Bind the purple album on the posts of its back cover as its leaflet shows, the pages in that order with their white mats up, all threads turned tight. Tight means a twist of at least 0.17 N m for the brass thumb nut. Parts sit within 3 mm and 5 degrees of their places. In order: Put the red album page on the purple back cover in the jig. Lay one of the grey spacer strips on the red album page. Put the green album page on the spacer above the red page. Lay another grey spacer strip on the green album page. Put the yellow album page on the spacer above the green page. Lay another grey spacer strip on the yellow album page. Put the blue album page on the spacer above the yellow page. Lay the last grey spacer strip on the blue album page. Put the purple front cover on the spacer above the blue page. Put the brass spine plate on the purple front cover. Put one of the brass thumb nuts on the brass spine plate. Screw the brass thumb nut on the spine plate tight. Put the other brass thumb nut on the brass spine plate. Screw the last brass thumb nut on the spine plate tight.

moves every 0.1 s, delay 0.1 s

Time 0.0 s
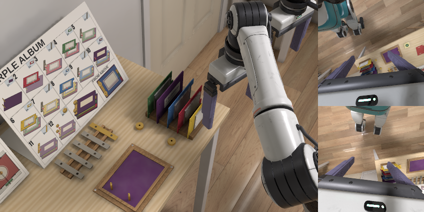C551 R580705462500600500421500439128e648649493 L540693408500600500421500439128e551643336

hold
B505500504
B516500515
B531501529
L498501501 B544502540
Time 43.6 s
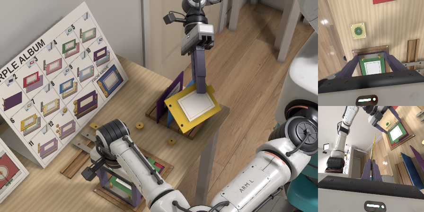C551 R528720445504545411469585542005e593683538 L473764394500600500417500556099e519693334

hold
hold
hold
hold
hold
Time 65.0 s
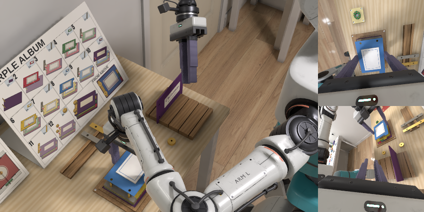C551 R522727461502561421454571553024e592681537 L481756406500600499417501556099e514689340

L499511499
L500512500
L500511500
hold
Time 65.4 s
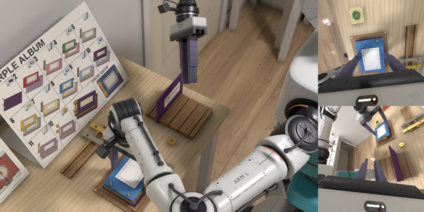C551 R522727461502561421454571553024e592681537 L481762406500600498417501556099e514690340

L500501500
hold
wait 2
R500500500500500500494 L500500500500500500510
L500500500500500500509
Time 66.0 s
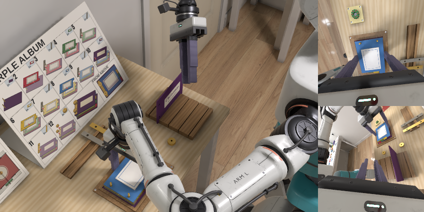C551 R522727461502561421454571553024e592681537 L481762406500600498417501556099e514690340

hold
hold
hold
hold
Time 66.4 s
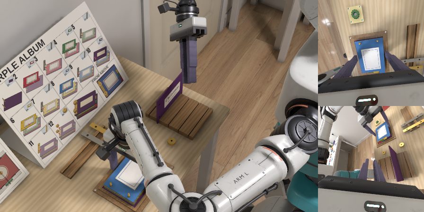C551 R522727461502561421454571553018e592681537 L481762406500600498417501556108e514690340

R499500502502499501500 L500497501
R499502504504498504500 L499490501
R499504507507497507500 L493487508
R499505510510495510500 L484488518e487488519
R498505512512494512500e505483499 L477492527e482485529
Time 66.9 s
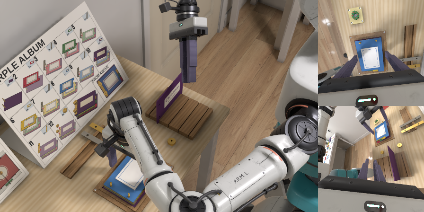C551 R522728463500567426446562557018e593678537 L479758408500600498417501556108e511687344

R496506513512495512500e506482499 L472495532501500500500e480487535
R495505513511495512500 L470499534
R494505512511494513500 L469500535
R492504512511494513500 L469503536
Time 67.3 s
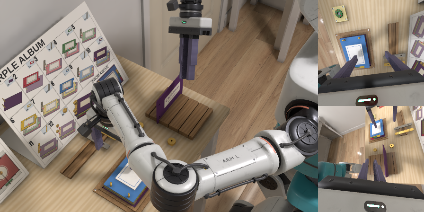C551 R520730469493579439432540561018e595672537 L466757422501600499417501556108e503683361

R491505512511495513500 L469508535501500501500
R490504511510495514500 L473510530
R489504510510494514500 L480509523501500501500e494502530
R490503509509495512500 L487506514
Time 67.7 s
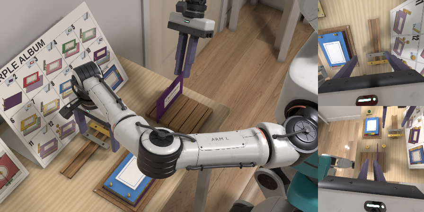C551 R517732473482585450422518560018e597669538 L456759436501600499417501556108e499684376

R492502507507496509500
R495501504504498506500 L498501501
hold
hold
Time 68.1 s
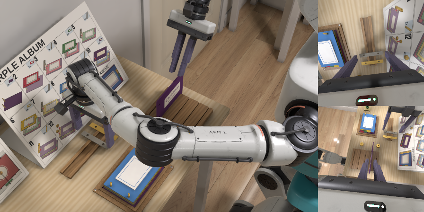C551 R513733476472587458417500556018e599666538 L452761439500600500417500556108e498684381

hold
R500500500
R500505501 L500503499
R500513501 L500508499
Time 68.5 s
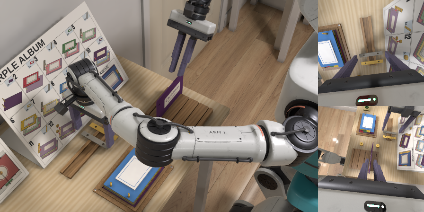C551 R513733477472586458417500556018e599666538 L452761440500600500417500556108e498684381

R500521501 L500512499
R500526501501500501500 L500512500
R500526500 L500509500
R500522500500500500500e496507500
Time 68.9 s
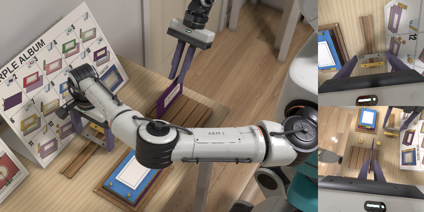C551 R513743477472587459417499556018e598670539 L452766439500600500417500556108e498686381

R500515500 L500501500
R500507500
hold
hold
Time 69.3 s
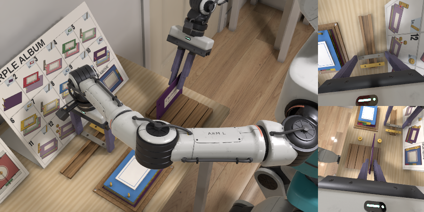C551 R513748477472587459417500556018e597672539 L452766439500600500417500556108e498686381

hold
R500499500500500500482 L500500500500500500482
hold
hold
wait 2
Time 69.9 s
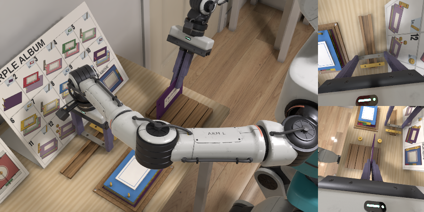C551 R513748477472587459417500556003e597672539 L452766439500600500417500556099e498686381

hold
R500494500 L500495499
R500483500 L501488498
R500469500 L506483489
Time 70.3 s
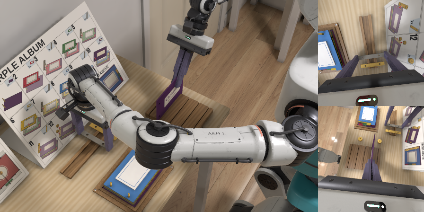C551 R513746477472587459417500556003e597672539 L452765439500600500417500556099e498686381

R500458500 L514481474
R501452499 L519481463
R501452499 L522482458e516493453
R503463497498501496500 L523485456
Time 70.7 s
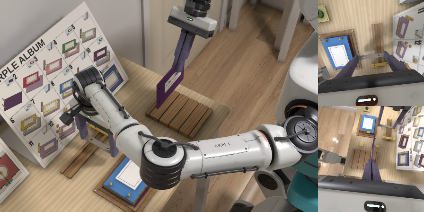C551 R513728477472587459417499556003e600665538 L458757427499600500417499556099e501683368

R507479492494503492500 L523489457
R509491488492505489500 L522494458
R510498487490505487500e493504496 L522499459
R510501485489505486500 L520501462
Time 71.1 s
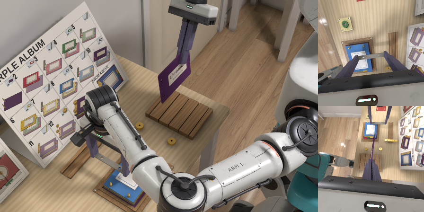C551 R517719472482585450422519560003e598663535 L469753406499600500417499556099e512686343

R509502485489506486500 L517501467
R508502484489506486500 L512501478
R507501484488506487500 L505501490
R505501486489505488500
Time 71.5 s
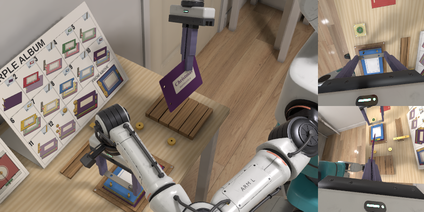C551 R520720466493579439433542561003e595667535 L474753396500600500417500556099e518691335

R504501489492504491500
R502500492495503494500
hold
hold
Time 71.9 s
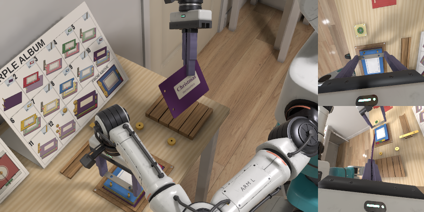C551 R522720462499572431442556559003e593671535 L474753396500600500417500556099e518691335

R500500500
hold
R500500498498500499500 L499503499
R501500495496501496500 L498507496
R501500491493503493500 L497511495
R499499488490505491500 L498513496
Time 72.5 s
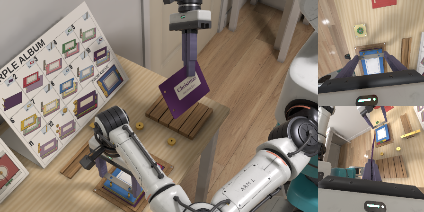C551 R522720460501569428445561557003e592674534 L473755395500600500417500556099e519691335

R498499486488506490500 L500514499
R497500486488506489500 L500513500
R497500488489505490500 L500510500
R498499491491503493500 L500505500
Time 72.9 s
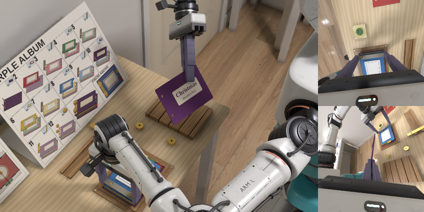C551 R521720454504555417460577549003e589682534 L473761394500600500417500556099e519692335

R498499495495502496500
R499499498498501498500
hold
R500500500
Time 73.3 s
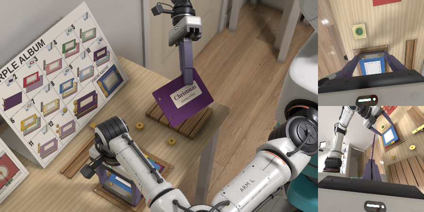C551 R520719452504549413466583545003e589684534 L473762394500600500417500556099e519692335

hold
L500500500500500500525
hold
hold
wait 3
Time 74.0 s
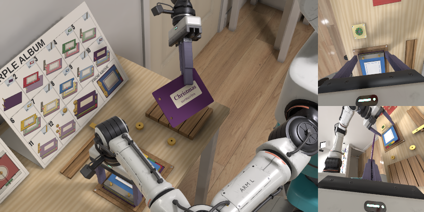C551 R520719452504549413466583545003e589684534 L473762394500600500417500556124e519692335

R499500499498501499500 L501495501
R497500497496502497500 L504486503500501500500
R495499494493503495500 L507475511500504500500
R493499491490504493500 L507466520500508500500
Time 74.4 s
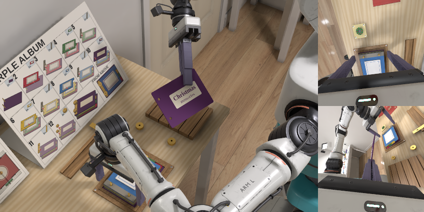C551 R519719451504545411469585542003e588686534 L474757395500600500418500557124e518691335

R491499491487505491500 L507461527500511500500
R490498493486505491500e496519496 L506459532500514500500e485477521
R489498493487505492500 L506459534500515499500e484475525
R488499494487506492500 L505459533500515500500e485476527
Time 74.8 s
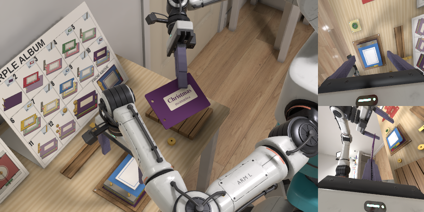C551 R516719448503529404481594528003e586693532 L477742406500600500428500569124e514686341

R486499496487506492500 L505460533500516500500
R485498498487505492500 L505459534500516500500
R486498498488505493500 L508463532500514499500
R489499499490504495500 L514471530500511500500
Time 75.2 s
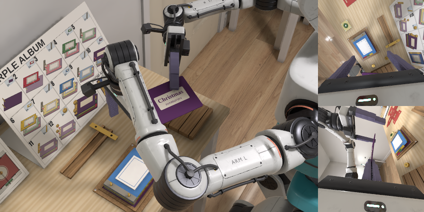C551 R509718446496507400496600507003e584704529 L480722422500600500448500586124e507673357

R494499500494502497500 L523480527501507500500
R497500500498501499500 L533491523e500488511
L535499519e501490507
L531505515500500500500
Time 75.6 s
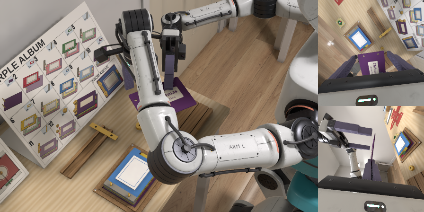C551 R506718446493500400500600500003e584707528 L490715432500600500456500590124e507668362

L521508511
L511509506
L505507503
L501504501
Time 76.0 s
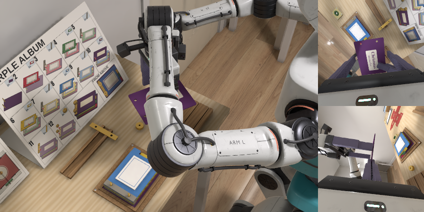C551 R506718446493500400500600500003e584707528 L500718437499600500456500590124e506667364

L500501500
hold
hold
L500500500500500500477
L500500500499500500500
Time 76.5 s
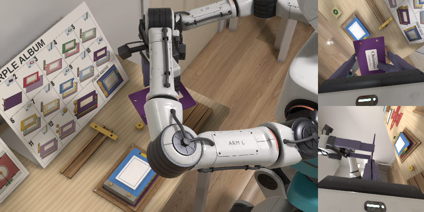C551 R506718446493500400500600500003e584707528 L500719437500600500456500590124e506668364

hold
hold
hold
hold
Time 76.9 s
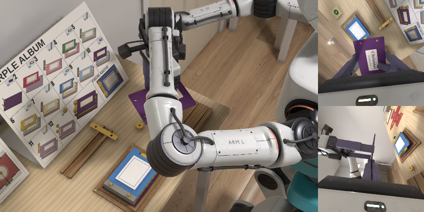C551 R506718446493500400500600500003e584707528 L500719437500600499456501590109e506667365

hold
R500500500500500500521 L500500500500500500491
hold
hold
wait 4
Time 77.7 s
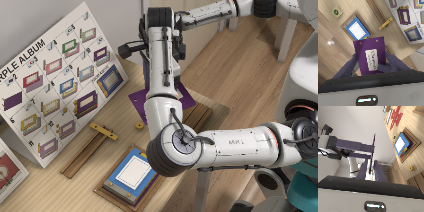C551 R506718446493500400500600500024e584707528 L500719437500600499456501590109e506667365

hold
R501500505 L499502495500499500500
R502500515 L497504486500498500500
R508500524502499500500 L493512477500494500500
R520501528505496500500 L487523472500488500500
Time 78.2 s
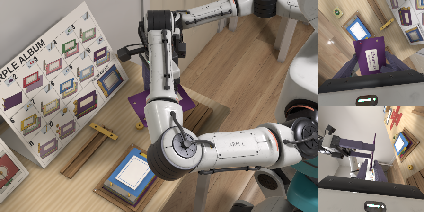C551 R507718449493500400500600500024e585707529 L499720434500600499455501589109e506669362

R533503526509494500500 L483531470500484500500
R543505521512492500500 L481534470500482500500
R549506518514490501500 L481535471500482500500
R551505518515489501500e524471523 L480536471500482500500e511517478
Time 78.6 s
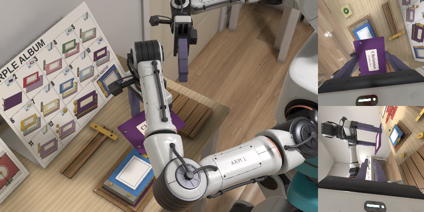C551 R520719460501512401499599512024e593701540 L492732422500600500436500577109e509678350

R550505520515489501500e525470520 L482535474500483500500
R549505523514490502500 L486534480501487501500
R547506525514490503500 L490530487500491501500
R547505527515489503500 L495522494
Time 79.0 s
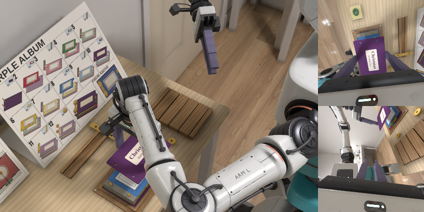C551 R545722470515536408493593536024e608688551 L484750410501600501418500558109e514687341

R545505529515489503500 L499512499
R543505531514489504500e526479509 L501505500
R542505532514489505500e527480508
R541505534514489505500e530484508
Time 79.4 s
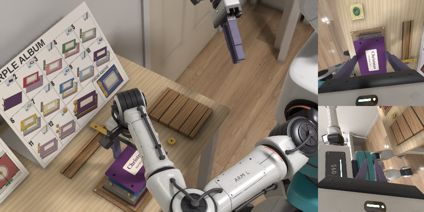C551 R564724482526556421481583553024e621679556 L483754409500600500417500556109e514688341

R536504531512491504500e526487506
R528503524510493503500
R517502515507495502500
R507501506
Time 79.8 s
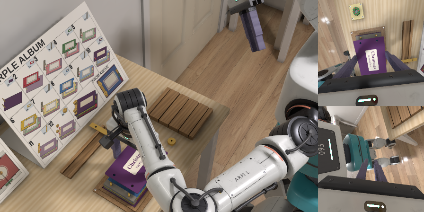C551 R579725494530570435470572563024e631675558 L483754409500600500417500556109e514687341

hold
R500500500
R500500500500499500500
hold
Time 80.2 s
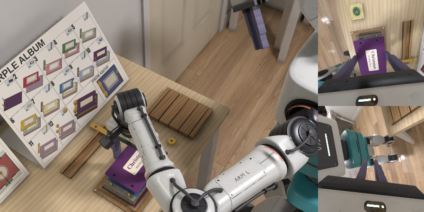C551 R580725495531571437469571564024e631675558 L483754409500600500417500556109e514687341

hold
L496502494
L493505490499500500500
L494508491
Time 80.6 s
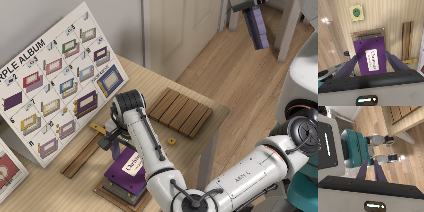C551 R580725495531571437469571563024e631675558 L482755407500600500417500556109e514688340

L497510494
L499512497
L500512499
L500507501
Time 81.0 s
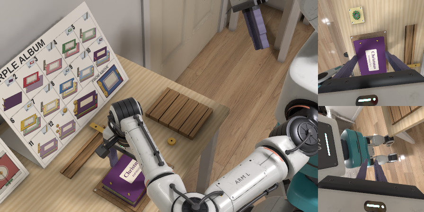C551 R580725495531571437469571563024e631675558 L481760406500600499417501556109e515689339

hold
hold
hold
R500500500500500500518 L500500500500500500510
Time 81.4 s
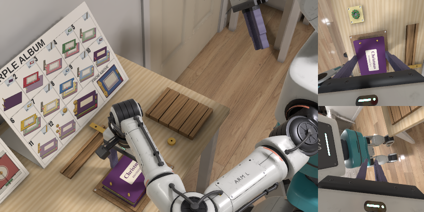C551 R580725495531571437469571563024e631675558 L481761406500600499417501556109e514689340

hold
hold
hold
hold
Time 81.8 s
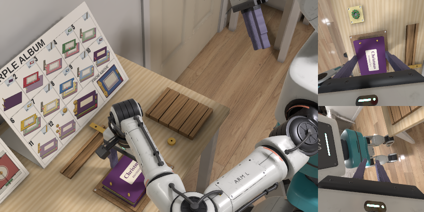C551 R580726495531571437469571563042e631675558 L481761406500600499417501556109e514689340

hold
hold
hold
R503500504501499501500 L499497501
R509501512504497502500 L498490502
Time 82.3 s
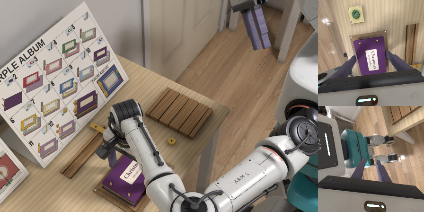C551 R580726495531571437468570564042e632675558 L481761406500600499417501556119e514689340

R518502522507495504500 L494486510
R525503531510492506500 L487488524
R528504537512490508500 L481492535500500500500
R528504539513490508500e534496501 L477496541e478485540
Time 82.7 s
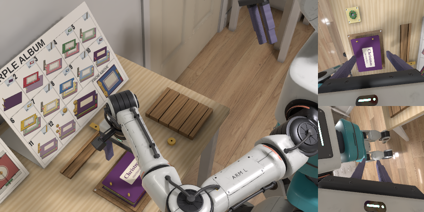C551 R589727505531580449457560568042e643674559 L477756413500600499417501556119e509685349

R526503538512490508500e533498500 L475499543e480486544
R523503537511490509500e532503500 L474501544501500501500e482491546
R520503537511490509500e532506500 L475505544e485496546
R519503537512490509500e532508498 L476510542e487501546
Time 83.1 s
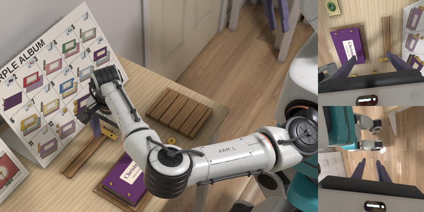C551 R600728522525592468440540570042e658675559 L466755432501600499417501556119e501681370

R517502536511490510500e532510497 L479513536e491505542
R515502534510490510500e532513496 L484513528
R513502533510490510500e531515495 L489509517501499501500
R512501532510490511500e532515492 L495504507
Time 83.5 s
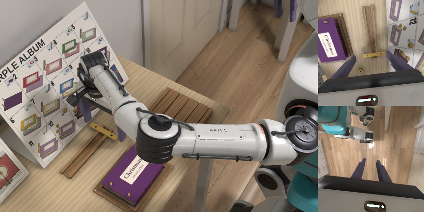C551 R607729537513598487426518564042e673681557 L459761447501600499417501556119e498683385

R510501527508492510500
R507501521506494507500
R504501514504496504500
hold
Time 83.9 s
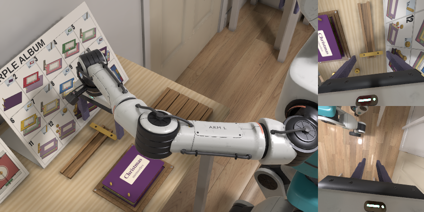C551 R611730548501600498418502557042e681686554 L458761448500600500417500555119e498683385

hold
hold
L500505500500500500490
L500510499
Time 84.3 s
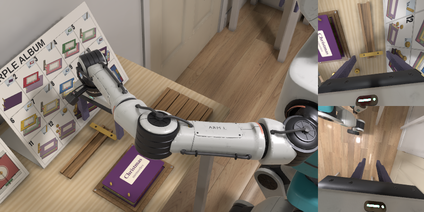C551 R612730549500600500417500556042e683686553 L458761448500600500417500555119e498683385

L499513499
L499511500
L500506500
L501502500
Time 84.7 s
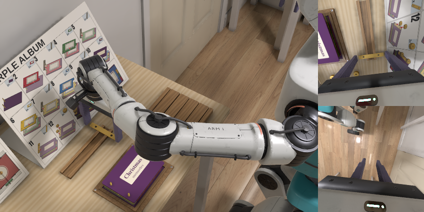C551 R612730549500600500417500556042e682686553 L458766448500600500417500555109e498686385

hold
hold
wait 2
L500500500500501500482
hold
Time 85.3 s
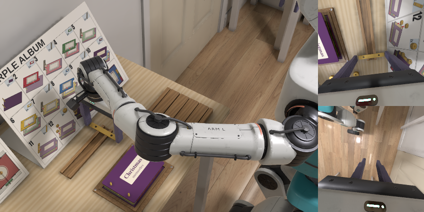C551 R612730549500600500417500556042e682686553 L458766448500600500417500555109e498686385

L500500500500500500500
hold
hold
hold
